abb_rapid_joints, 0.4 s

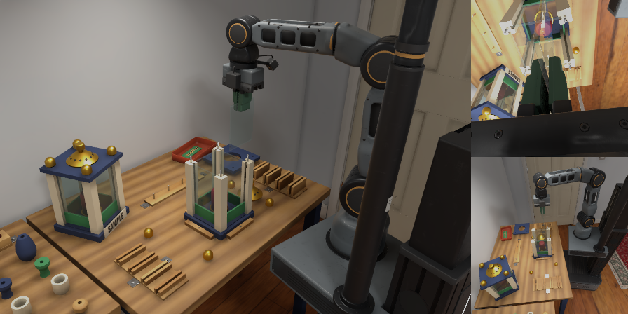R joints -24 -4 96 1 88 -78, 380 142 1129, 0 1 -100, -98 -20 0, 4. Torso joints 414. Base. Camera -392 776 1516, 69 -55 -48, -61 -79 2
MoveAbsJ [-23.6,-4.3,96.4,0.6,87.9,-78.0], vmax, fine, tool0;
g_MoveTo 4.3;
Set_torso [414.0];
Set_base [0.0,0.0,0.0];

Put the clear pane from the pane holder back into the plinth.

MoveAbsJ [-31.3,-5.0,99.2,0.6,85.8,-70.8], vmax, fine, tool0;
g_MoveTo 5.6;
Set_base [0.1,0.0,0.0];
